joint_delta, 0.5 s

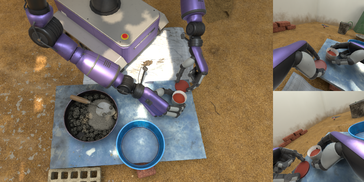R joints 15 15 -25 67 -2 6 81, 750 -189 131, 40 73 -55, 90 -43 7, 68, tips 27 33 218, 41 130 219, 11 125 219, -18 75 98, -39 74 89. L joints 34 11 -54 62 45 -13 32, 720 -71 125, -6 -68 -73, -100 9 0, 36, tips 27 -39 217, 27 -125 219, 11 -79 109, -18 -75 98, -39 -74 89. Torso joints 175. Camera 833 -685 1242, -25 32 -91, 77 64 1

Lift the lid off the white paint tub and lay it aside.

R500500500501500500500485t501531493i499487498m499484496r500501500l501500500 L497499505503494498501485t502475494i503525494m500500500r500500500l501500500
